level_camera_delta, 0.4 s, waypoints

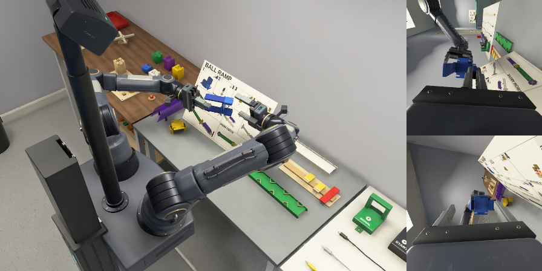R 135 936 1110, -69 4 73, 19 97 14, 92. L 13 993 1168, 79 5 -61, 1 100 10, 7. Base. Camera 2015, -1 70 71, 100 1 0

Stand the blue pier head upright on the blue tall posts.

R501499500500500500500 L510490500505510480493 B500500500
